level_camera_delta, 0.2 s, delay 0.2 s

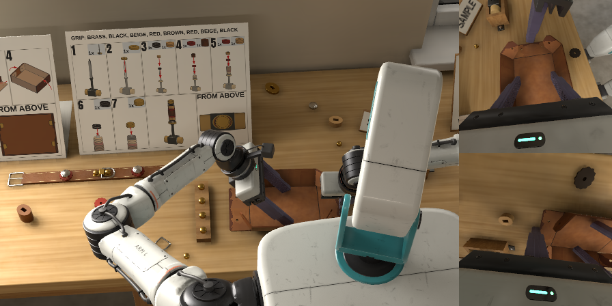R 238 1392 998, 1 94 34, -100 1 0, 0. L 103 1388 995, 58 82 1, 2 0 -100, 82. Base. Camera 1407, -1 77 64, 100 2 0

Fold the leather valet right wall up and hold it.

R493489500500499502501 L500505500500500501501 B500500500
